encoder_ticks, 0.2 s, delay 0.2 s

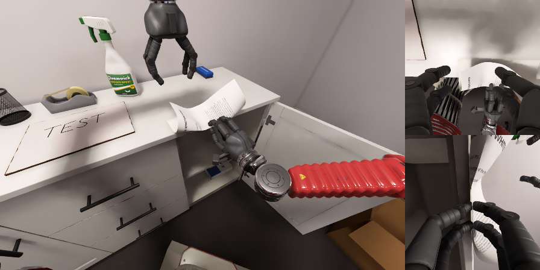R joints 101 31 -111 129 -29 -58 108, 543 77 823, 71 70 0, 0 0 100, 0, tips 18 -6 146, 18 7 146, -18 7 146, -18 -6 146. L joints 150 37 -113 90 -57 96 2, 553 214 972, 0 0 -100, 70 -71 0, 69, tips 18 43 147, 18 -43 147, -18 -43 146, -18 43 146. Torso joints 197. Head 16 44. Camera 191 23 1118, 69 20 -70, 28 -96 0
3193,2402,785,3514,1716,1390,3278,0,18,-6,146,18,7,146,-18,7,146,-18,-6,146,3750,2473,767,3072,1403,3143,2075,69,18,43,147,18,-43,147,-18,-43,146,-18,43,146,197,2230,2549

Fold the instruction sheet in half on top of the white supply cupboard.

3191,2394,787,3501,1716,1394,3282,0,18,24,126,18,-34,115,-18,-34,115,-18,35,115,3703,2389,759,3048,1403,3078,2113,48,18,31,147,18,-31,147,-18,-31,146,-18,31,147,198,2230,2550
